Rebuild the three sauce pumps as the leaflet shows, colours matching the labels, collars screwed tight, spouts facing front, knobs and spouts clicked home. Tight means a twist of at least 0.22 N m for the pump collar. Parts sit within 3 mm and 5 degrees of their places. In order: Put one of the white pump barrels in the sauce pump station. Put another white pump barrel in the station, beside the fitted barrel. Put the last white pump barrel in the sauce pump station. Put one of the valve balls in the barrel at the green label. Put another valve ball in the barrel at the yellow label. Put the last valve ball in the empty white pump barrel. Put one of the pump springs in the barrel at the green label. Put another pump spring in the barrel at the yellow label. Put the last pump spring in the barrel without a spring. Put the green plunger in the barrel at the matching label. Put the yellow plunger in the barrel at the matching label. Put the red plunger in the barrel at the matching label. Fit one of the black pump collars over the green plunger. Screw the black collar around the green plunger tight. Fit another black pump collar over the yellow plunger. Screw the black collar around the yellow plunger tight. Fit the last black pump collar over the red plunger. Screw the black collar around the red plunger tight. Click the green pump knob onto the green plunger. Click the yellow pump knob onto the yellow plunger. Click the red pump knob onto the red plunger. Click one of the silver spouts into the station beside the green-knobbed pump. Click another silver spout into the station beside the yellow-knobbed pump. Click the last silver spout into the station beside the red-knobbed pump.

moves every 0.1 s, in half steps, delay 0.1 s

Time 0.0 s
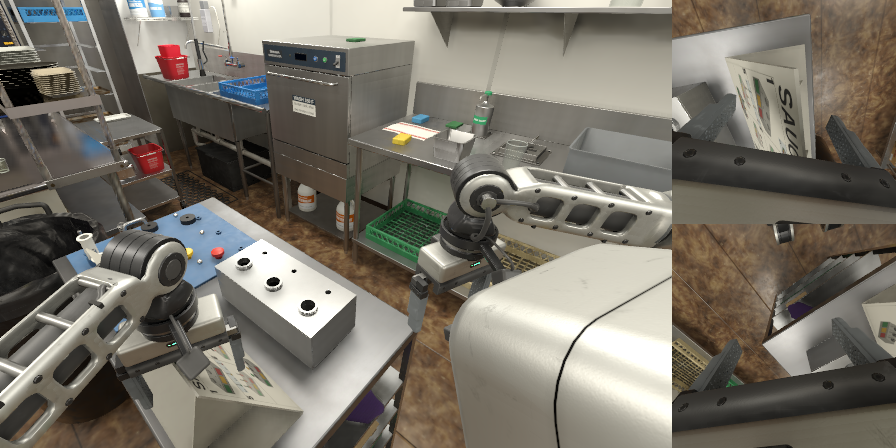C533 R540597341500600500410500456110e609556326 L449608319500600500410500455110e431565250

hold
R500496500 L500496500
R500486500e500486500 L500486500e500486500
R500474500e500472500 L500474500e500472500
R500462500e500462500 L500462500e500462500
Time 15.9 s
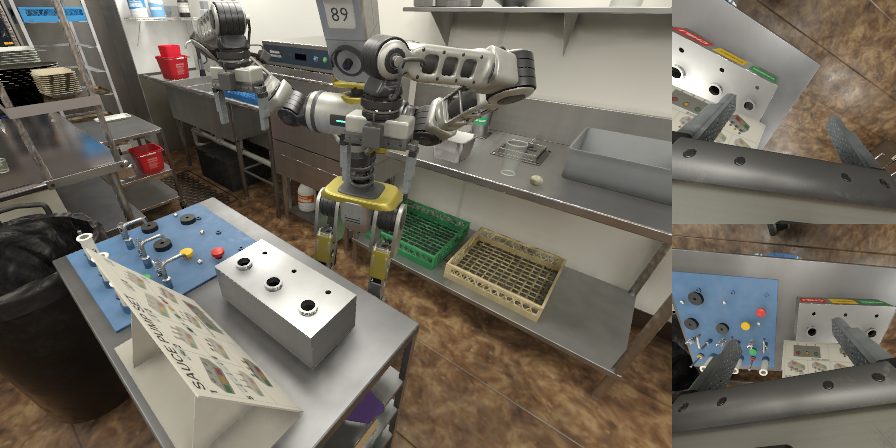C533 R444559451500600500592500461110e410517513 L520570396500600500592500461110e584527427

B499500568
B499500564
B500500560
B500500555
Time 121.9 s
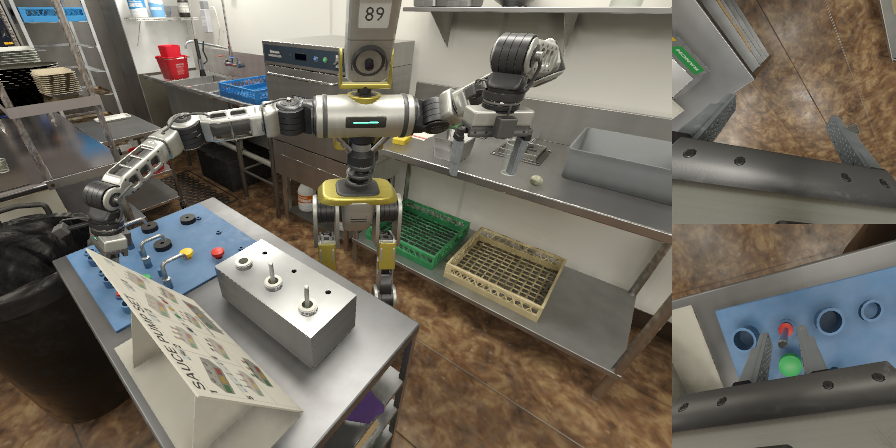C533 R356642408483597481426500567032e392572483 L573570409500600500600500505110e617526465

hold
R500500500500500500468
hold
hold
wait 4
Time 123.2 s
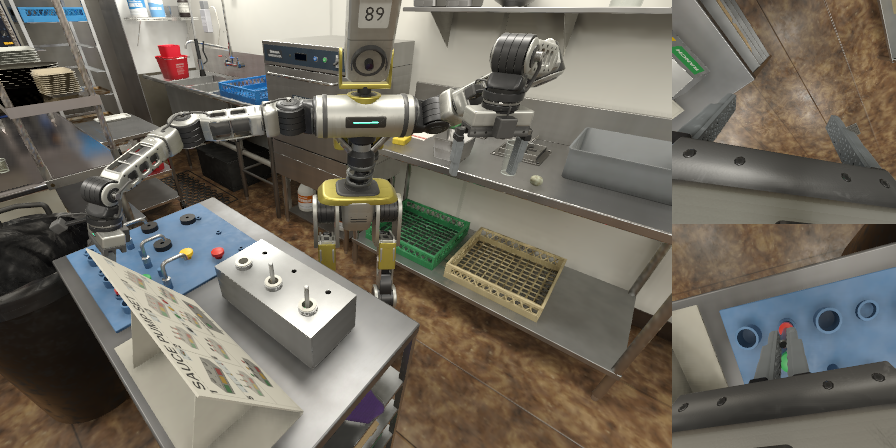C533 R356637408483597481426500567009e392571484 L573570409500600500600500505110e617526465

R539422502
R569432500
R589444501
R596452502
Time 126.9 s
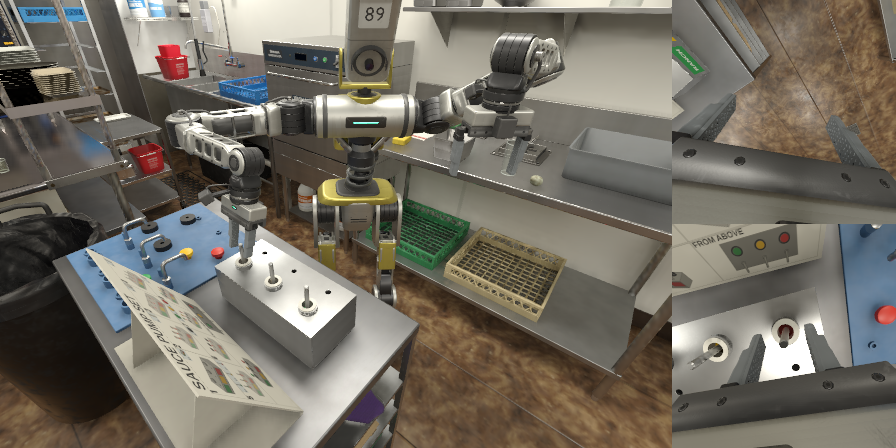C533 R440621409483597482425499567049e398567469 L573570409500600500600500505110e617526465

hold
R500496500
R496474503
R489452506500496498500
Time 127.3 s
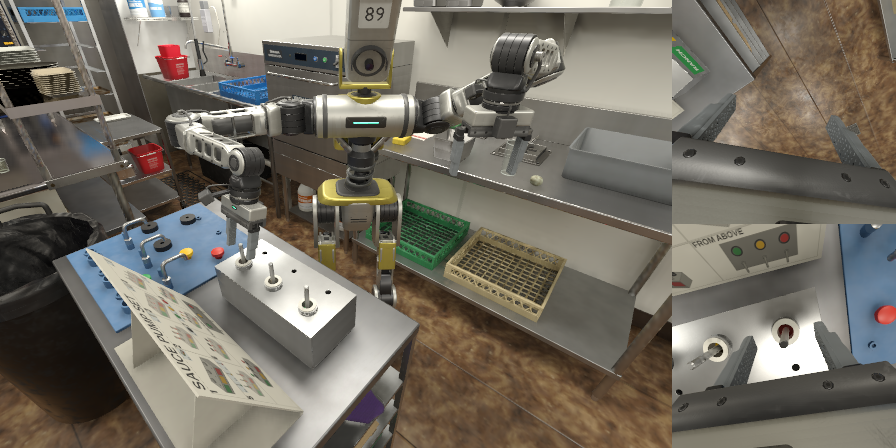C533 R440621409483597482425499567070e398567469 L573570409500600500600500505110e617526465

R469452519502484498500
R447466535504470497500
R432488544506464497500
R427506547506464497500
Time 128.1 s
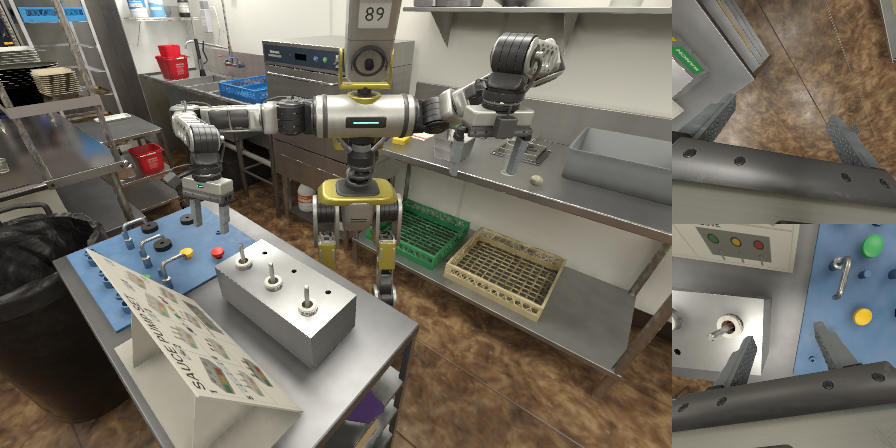C533 R418614423494598483406500533070e389567496 L573570409500600500600500505110e617526465

R427526549508462499500
R427526547508462499500
R427526547508464501500e505508552 Le500500498
R427526549506464501500
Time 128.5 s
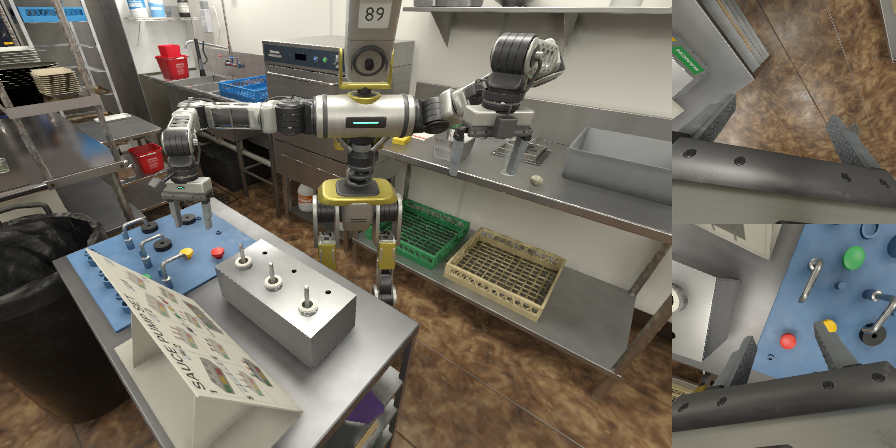C533 R403620433499599487400500506070e389568511 L573570409500600500600500505110e617526465

R427524549506462501500
R425526549509462503500
R425526547507462503500
R427530547507462503500
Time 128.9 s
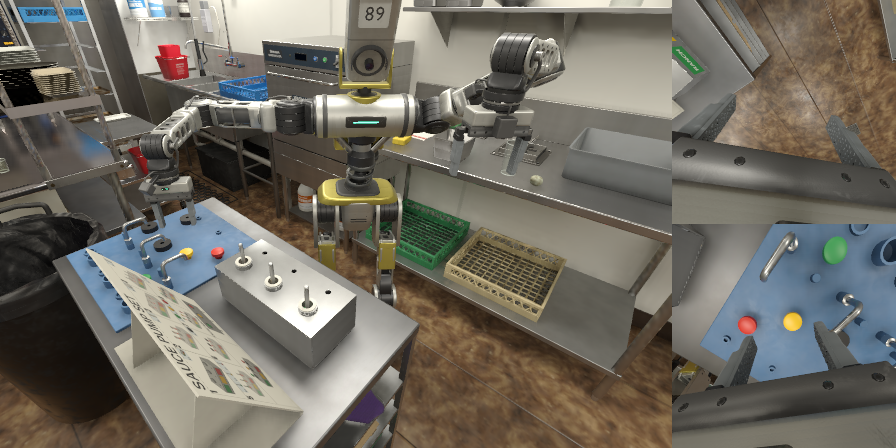C533 R387626444501600493402500479070e390569520 L573570409500600500600500505110e617526465

R425538549507462503500e507504519
R427548547507462503500e501504508
R432562542507466503500e502504500
R441570536505470503500
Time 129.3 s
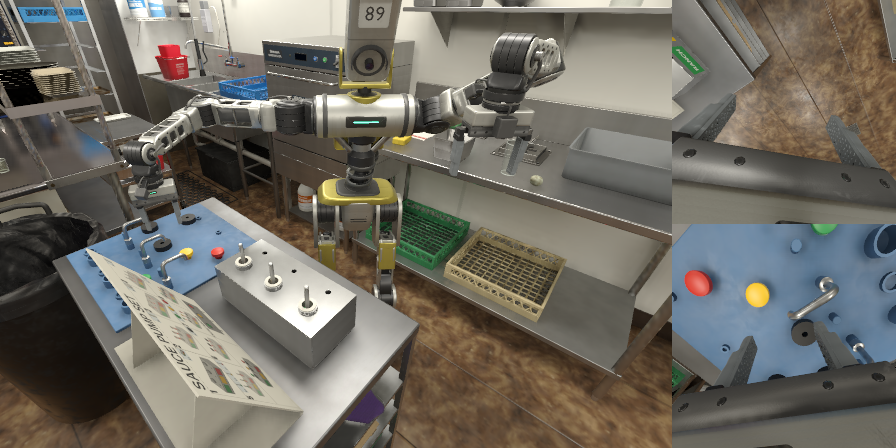C533 R371634454501600498412500453070e391569524 L573570409500600500600500505110e617526465

R458566525503478504500
R474554517503488504500
R489530508500494502500
R496510503
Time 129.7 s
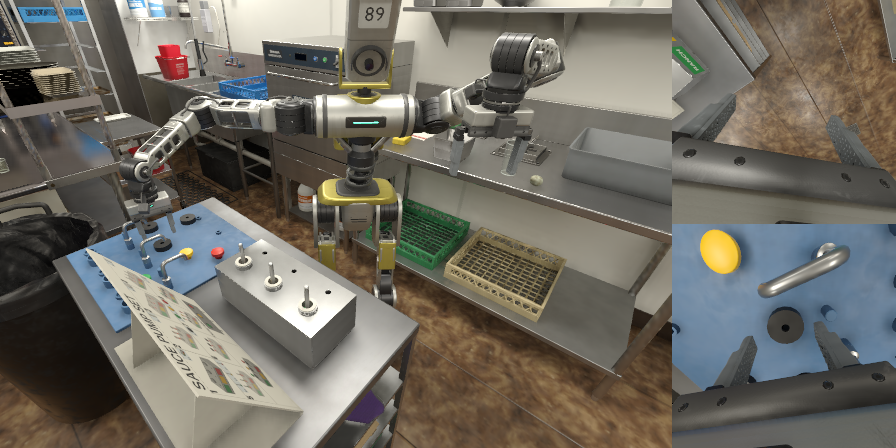C533 R361648460500600501421500439070e390569521 L573570409500600500600500505110e617526465

hold
hold
R500518500
R500534500500502500500
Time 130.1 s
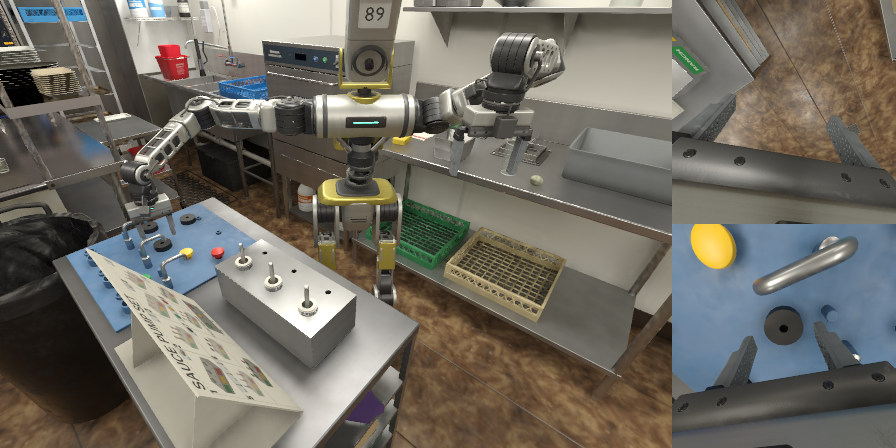C533 R361649460500600500421500438070e390569521 L573570409500600500600500505110e617526465

R500540500
R500532498
R500518500
hold
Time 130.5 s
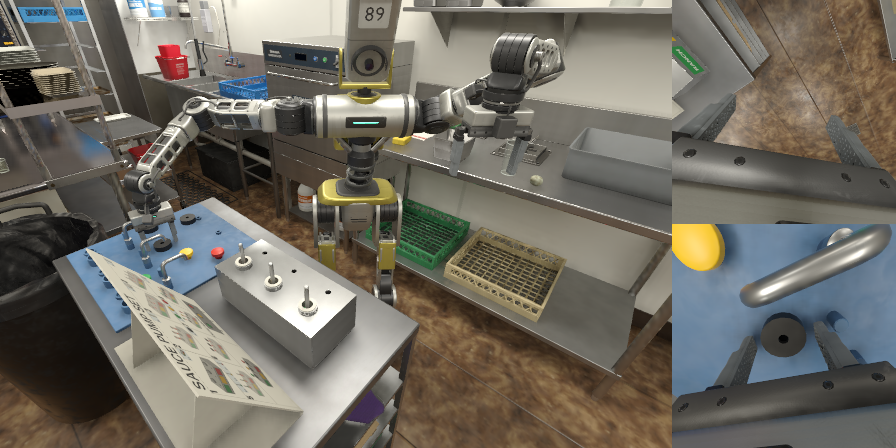C533 R361656460500600501421500439070e390569518 L573570409500600500600500505110e617526465

hold
R500500500
R500500500500500500460
R500500500500500500460
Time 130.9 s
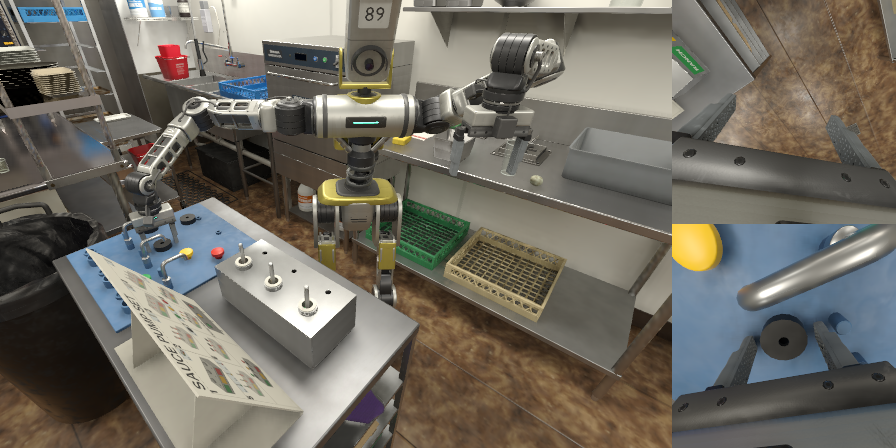C533 R361657460500600500421500439070e390569518 L573570409500600500600500505110e617526465

R500500500500500500460
R500500500500500500490
R500496500500500500490
R500478500500500500490
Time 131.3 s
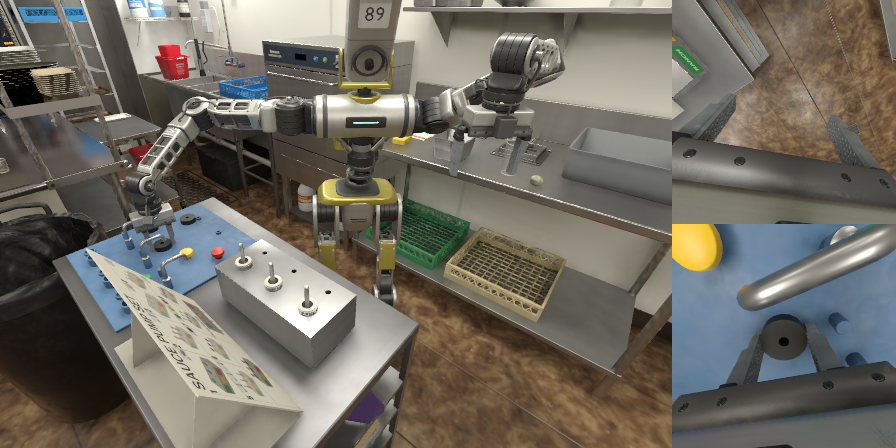C533 R361657460500600500421500439051e390569518 L573570409500600500600500505110e617526465

R502454498e506504523
R507426495500498500500
R511406492500496500500
R518400489500494500500
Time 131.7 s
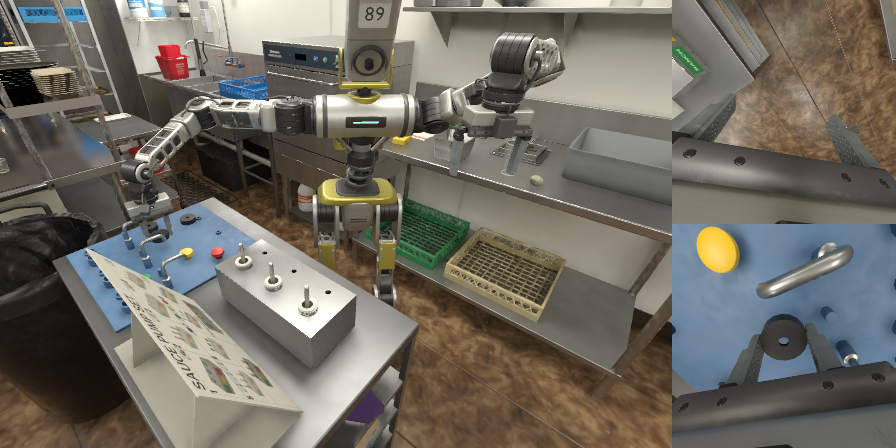C533 R362645460499600500422499438051e390569522 L573570409500600500600500505110e617526465

R529404481502492500500
R553426463502484500500e498502490
R574450447502476498500
R585466437500474500500
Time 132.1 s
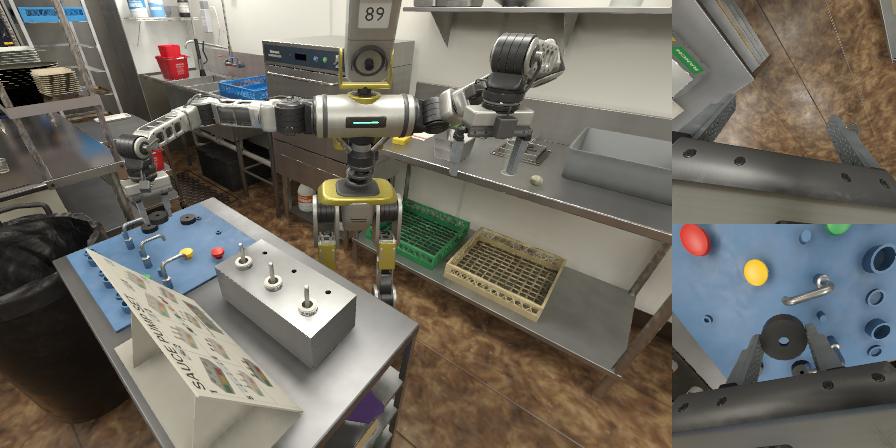C533 R370627454499600500428499431051e391568524 L573570409500600500600500505110e617526465

R589476436500472500500
R591478438500472498500
R591478438500472498500
R589478436500472500500
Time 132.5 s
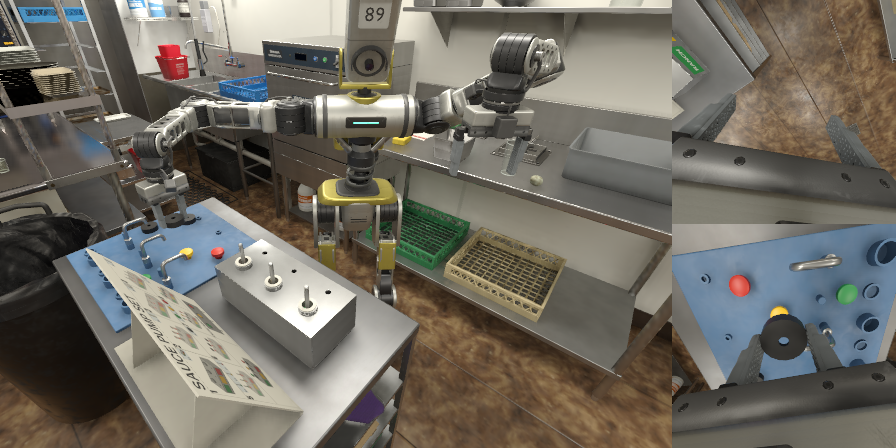C533 R389621440500600500443500418051e389568514 L573570409500600500600500505110e617526465

R589478436500474500500
R589478436500474498500
R589478438500472498500
R589478436500472500500
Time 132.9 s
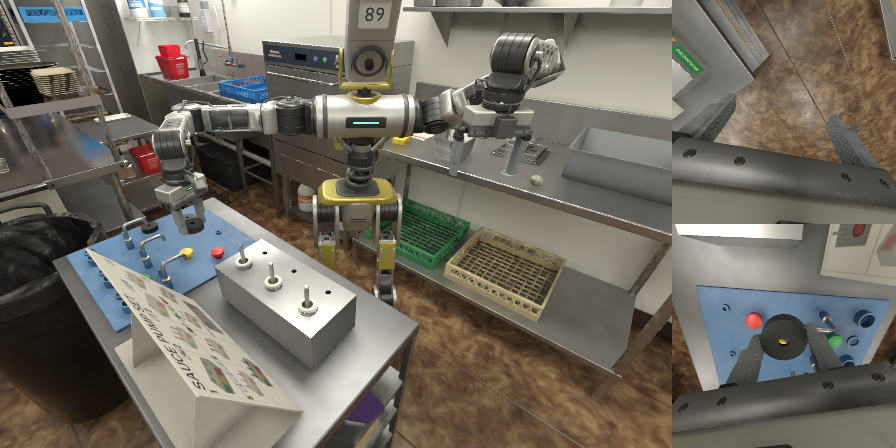C533 R408617427500600500461500408051e389567498 L573570409500600500600500505110e617526465

R591480436500472500500e521488409 Le500498500
R591482436500472500500
R589484436500474500500
R589490436500472498500
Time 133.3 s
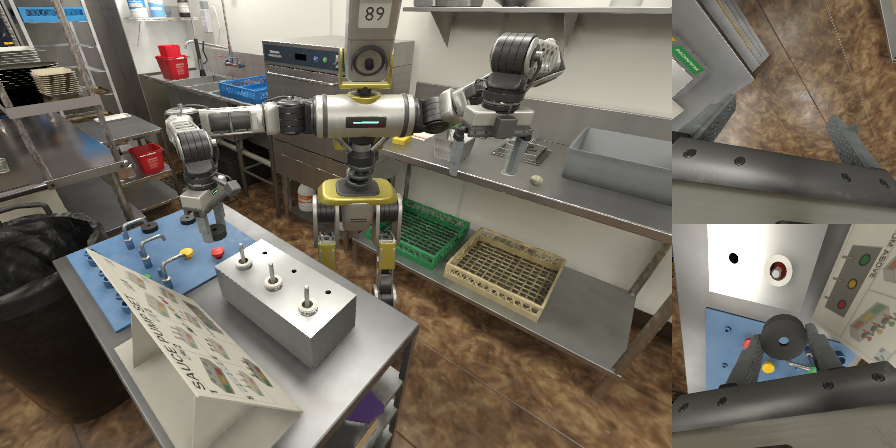C533 R427612413499600501481500402051e393565479 L573570409500600500600500505110e617526465

R591494436498472498500
R591496436498472500500
R591498436500472500500
R591500436500472500500
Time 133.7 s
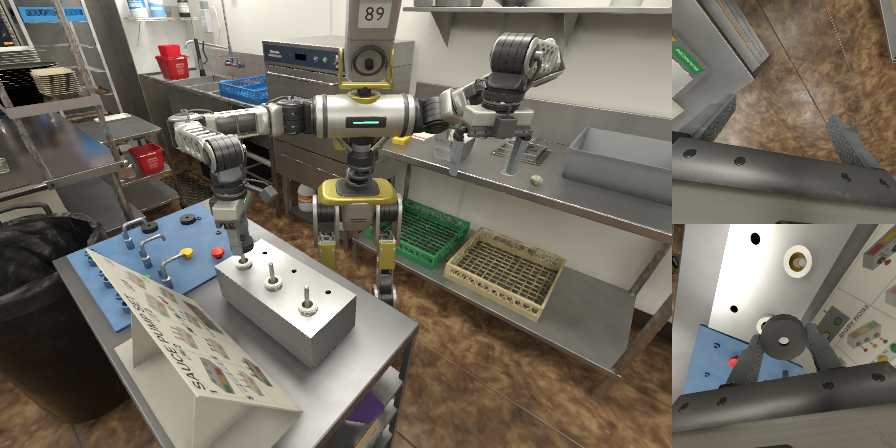C533 R447611400499600500502500400051e404564460 L573570409500600500600500505110e617526465

R591502436498472500500e573490431
R591500436498472498500
R591500436498472498500
R587502439500474500500
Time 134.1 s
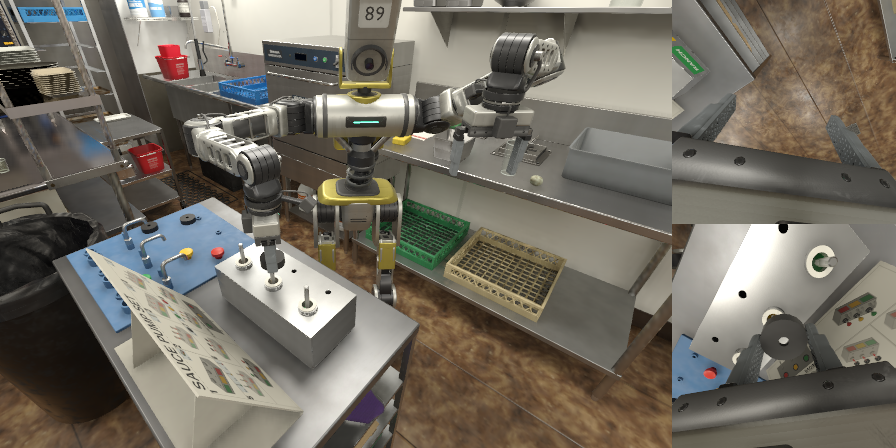C533 R466611386500600500522500402051e420563444 L573570409500600500600500505110e617526465

R578506444500476500500
R560512457498482500500
R538518473498488500500
R516514487
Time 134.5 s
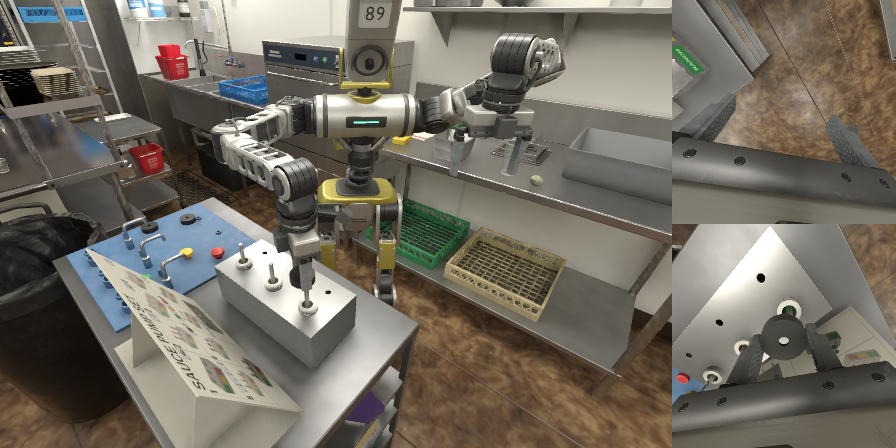C533 R482613376499600500537501407051e439563435 L573570409500600500600500505110e617526465

hold
hold
hold
R498502498
R498506498
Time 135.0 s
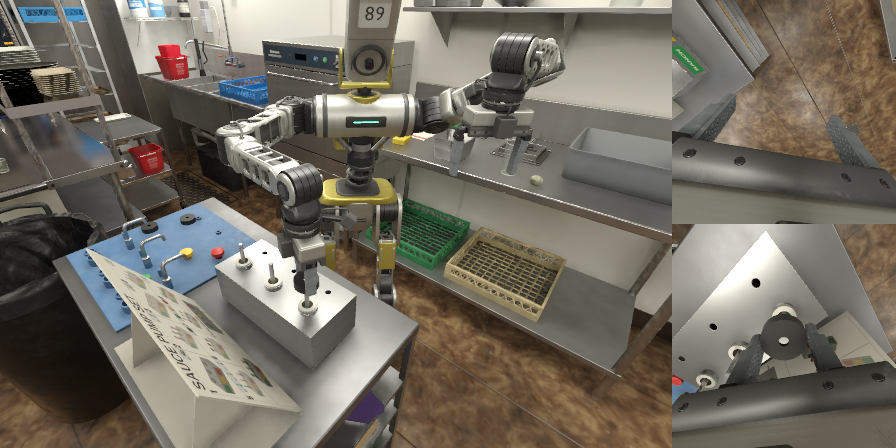C533 R483614375500600500538500408051e442564434 L573570409500600500600500505110e617526465

R498516498
R500526500
R500536500
R500542500
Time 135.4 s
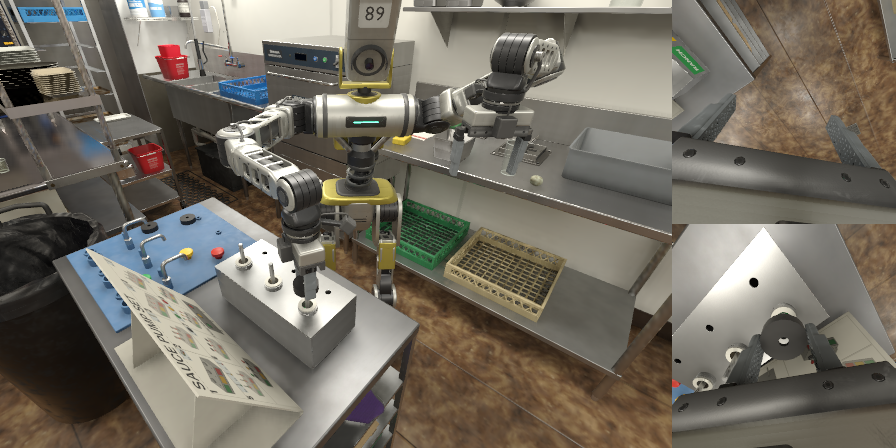C533 R482617374499600500538500408051e442565434 L573570409500600500600500505110e617526465

R500542500
R500540500
R500532500
R500524500500502500500
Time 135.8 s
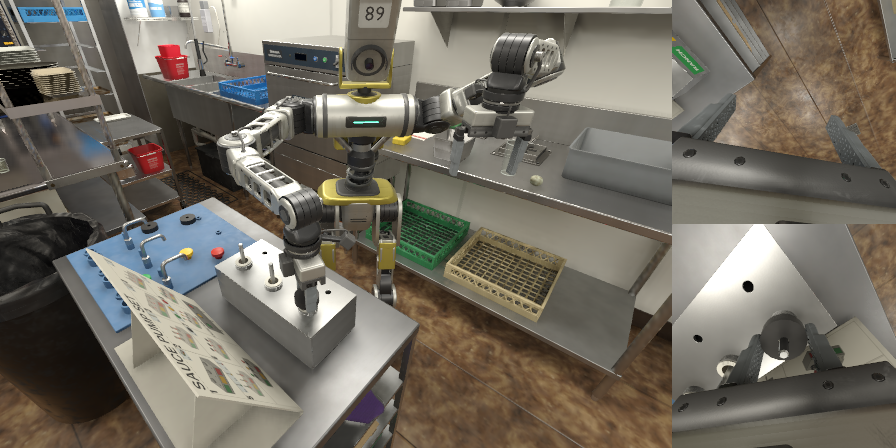C533 R482626374500600500538500408051e441569434 L573570409500600500600500505110e617526465

R500512500500518500500
R498504500500540500500
R498504500500570500500
R498504500500596500500
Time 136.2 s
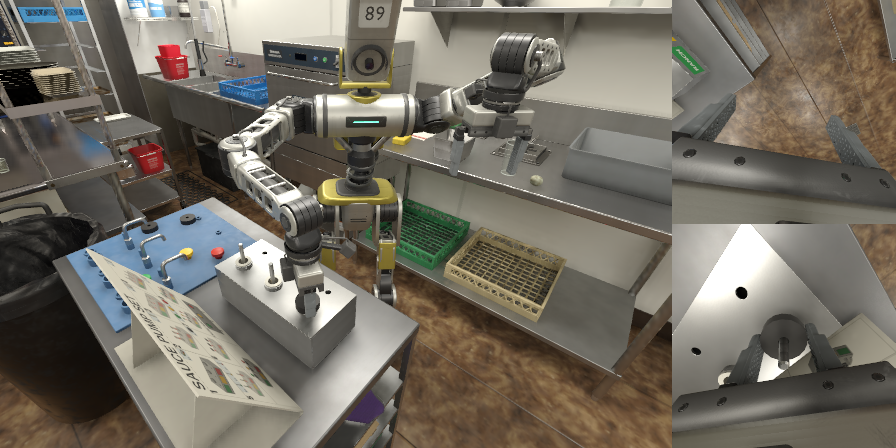C533 R482629374500600500525500403051e442571434 L573570409500600500600500505110e617526465

R498504500500608500500
R498504500500610500500
R498504500500610500500
R498504500500610500500
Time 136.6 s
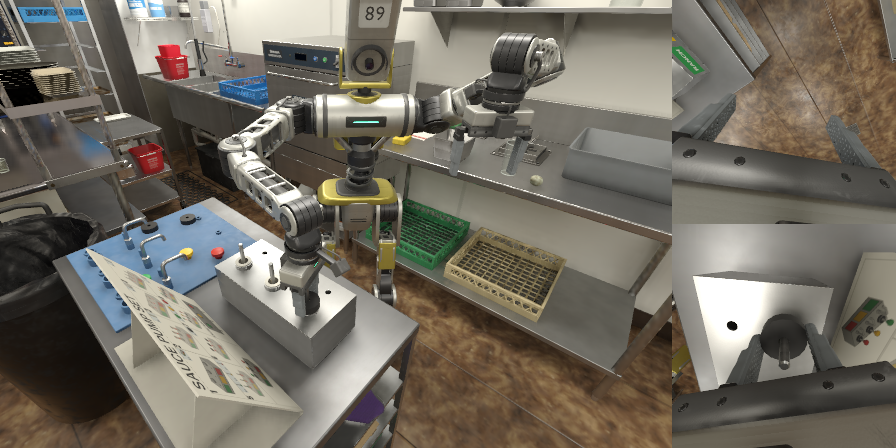C533 R483629375500600500454500411051e441571434 L573570409500600500600500505110e617526465

R498504500500610500500
R500504500500610500500
R500504500500610500500
R498504500500610500500
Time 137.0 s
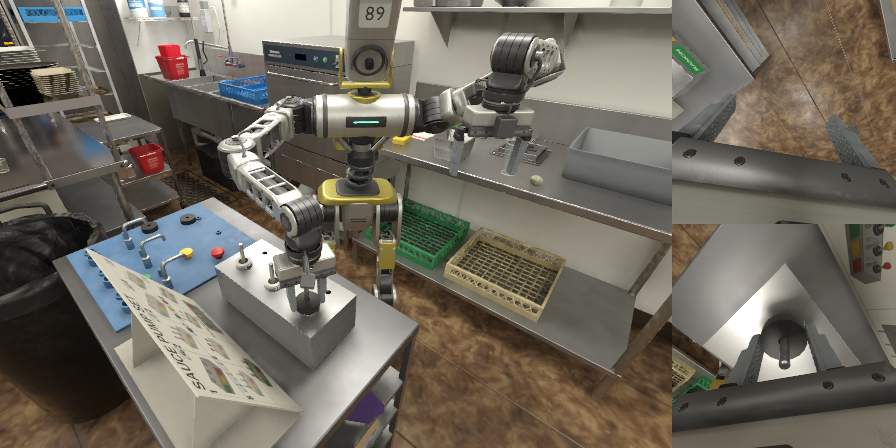C533 R483629375500600500404500471051e441572434 L573570409500600500600500505110e617526465

R498504498500610500500
R498504498500610500500
R498504498500610500500
R498504498500610500500e502496498
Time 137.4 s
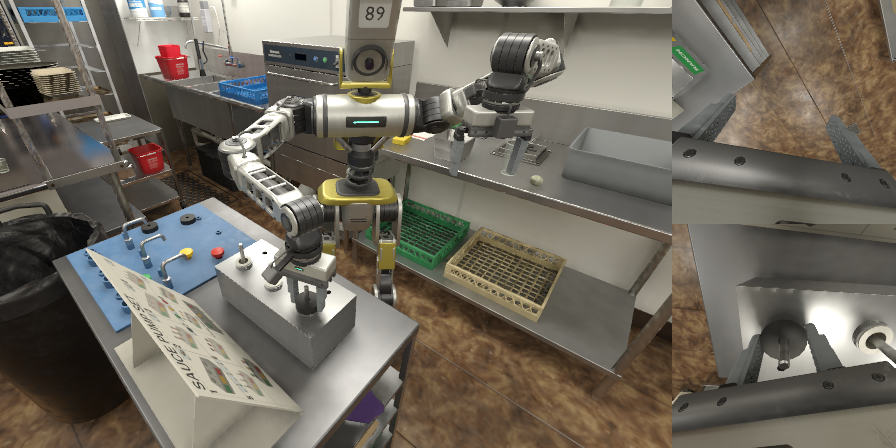C533 R483629375500600500413500549051e442572434 L573570409500600500600500505110e617526465

R498504498500610500500
R498504498500610500500
R498504498500610500500
R498504498500610500500
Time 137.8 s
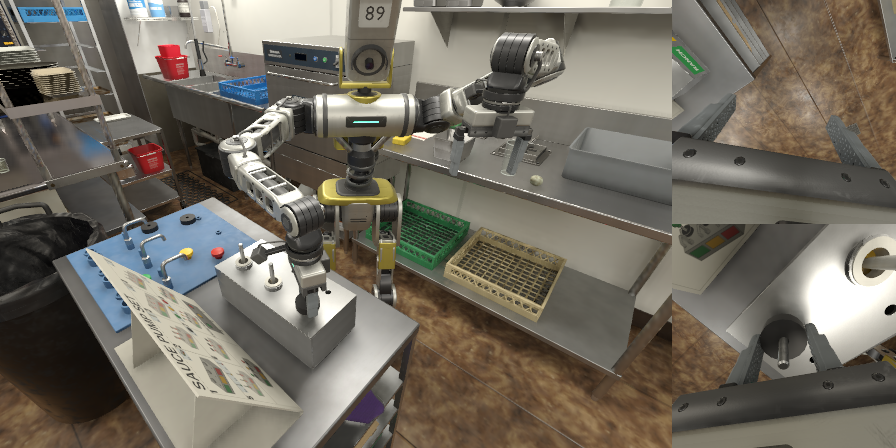C533 R483629374500600500474500596051e442571434 L573570409500600500600500505110e617526465

R498504498500610500500
R498504498500602500500
R498504498500566500500
R498504500500526500500
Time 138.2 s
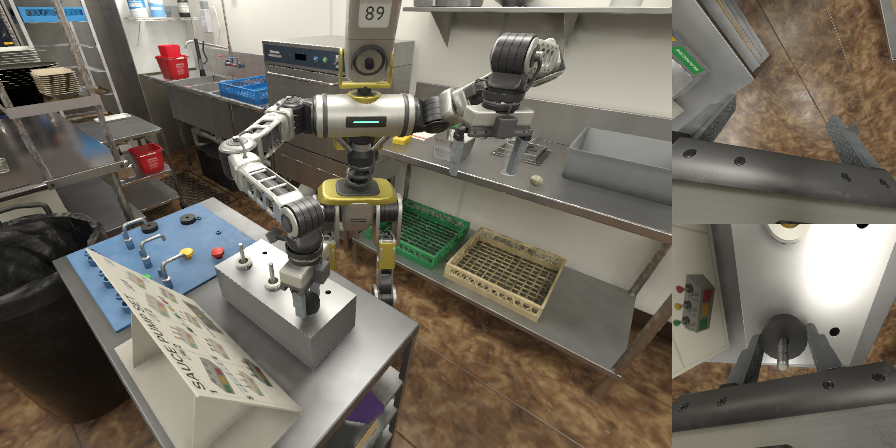C533 R483629374500600500549500587051e442572433 L573570409500600500600500505110e617526465

hold
hold
R500500500
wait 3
R498502500500482500510
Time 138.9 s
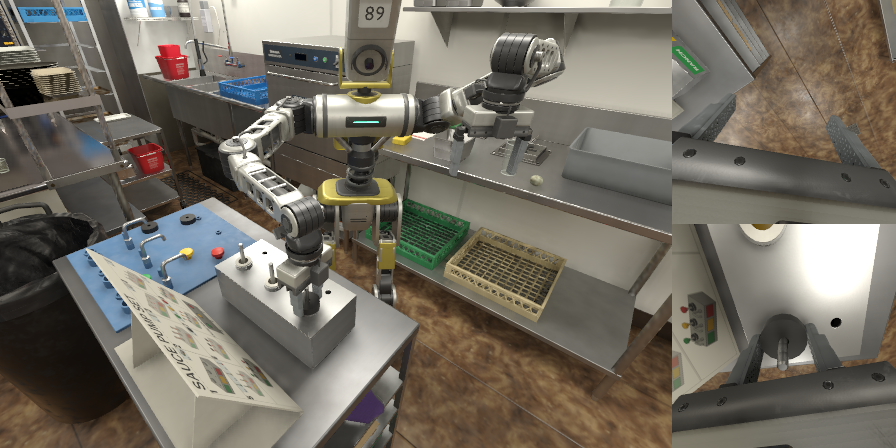C533 R483629374500600500558500581051e442572434 L573570409500600500600500505110e617526465

R498504500500458500500
R498504500500428502500
R500500500500406502500
R500498500500396500500
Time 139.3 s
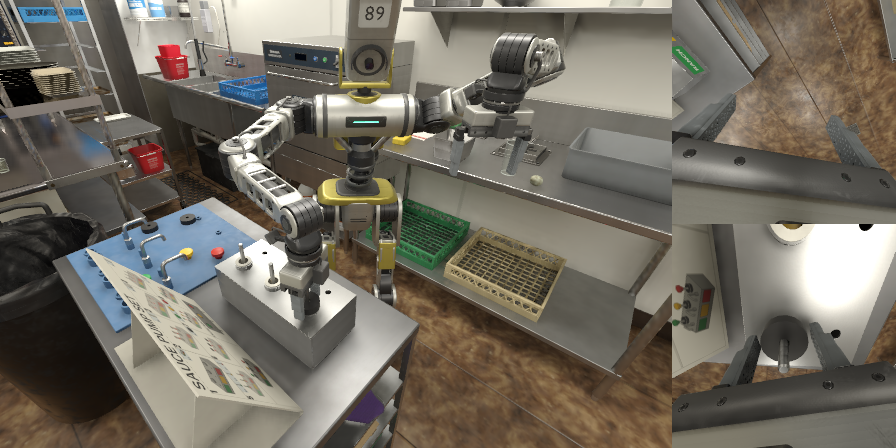C533 R483630374500600500532500595061e442572434 L573570409500600500600500505110e617526465

R500500500500392500500
R498500500500392500500
R500500500500392500500
R500500500500392500500
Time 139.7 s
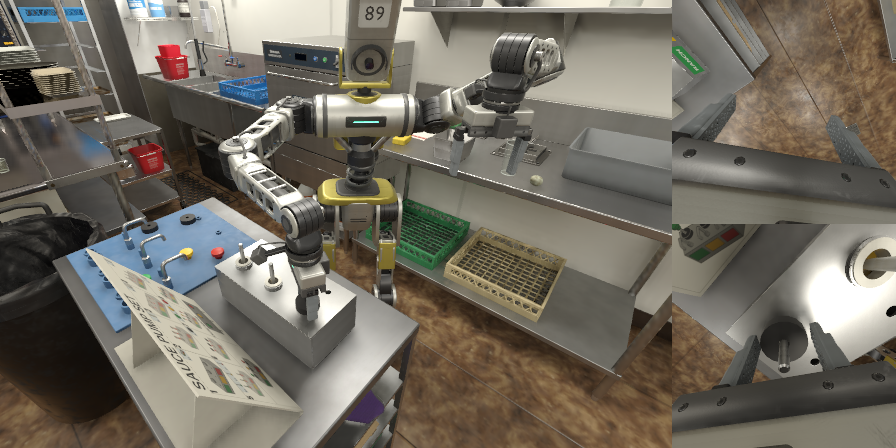C533 R483630374499600500456500590061e442572434 L573570409500600500600500505110e617526465

R500500500500392500500
R500500500500392500500
R500500500500392500500
R500500500500392500500
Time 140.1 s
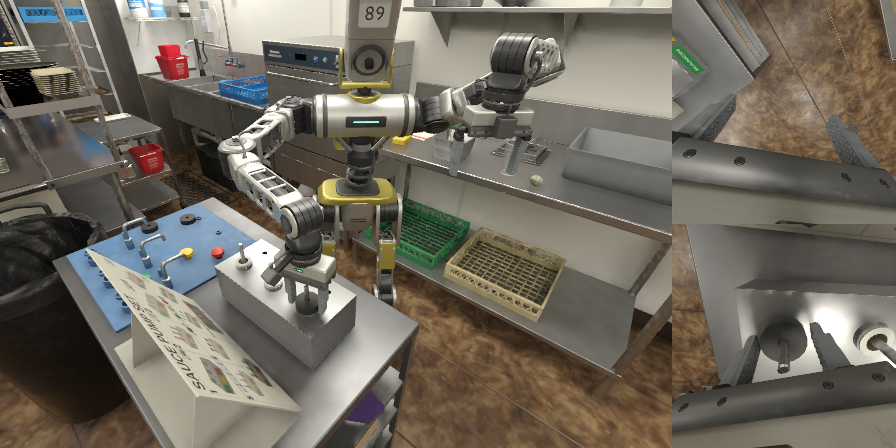C533 R483630374500600500405500531061e442572434 L573570409500600500600500505110e617526465

R500498500500392500500
R500498500500392502500
R500500500500392502500
R500500500500392500500
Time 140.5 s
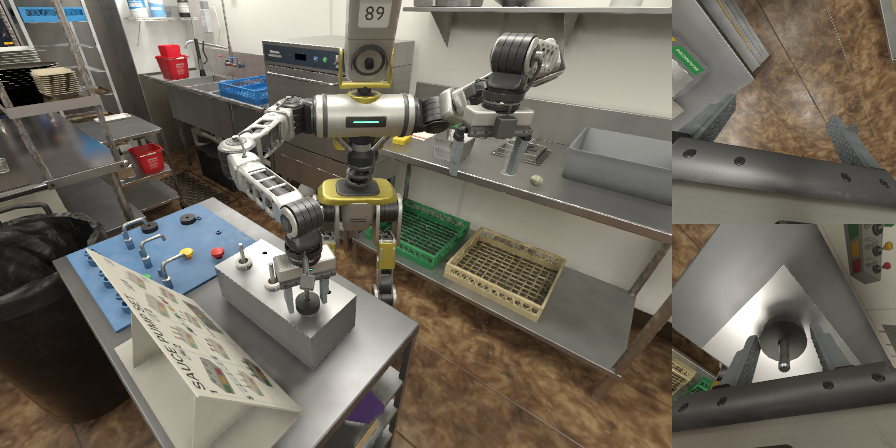C533 R483630374499600500411499454061e442571434 L573570409500600500600500505110e617526465

R500500500502392500500
R500500500502392500500
R500500500500394500500
R500500500500394500500
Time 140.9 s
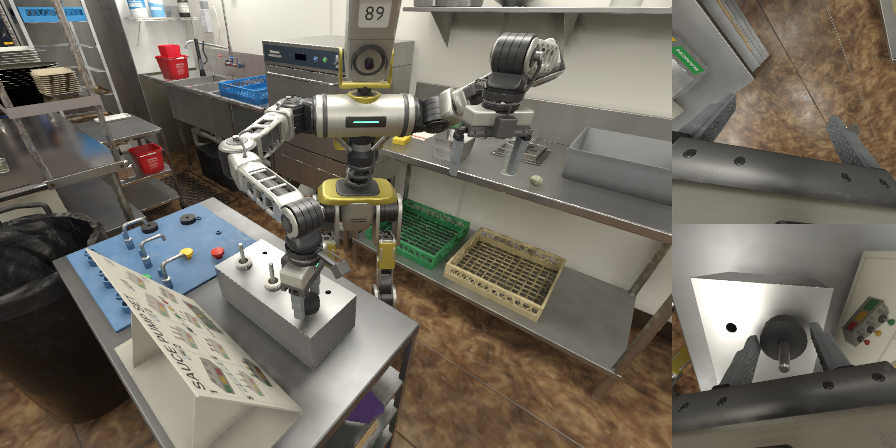C533 R483630374499600500471500404061e442571433 L573570409500600500600500505110e617526465

R500500500500392500500
R500500500500392500500
R500500500500392500500
R500500500500392500500
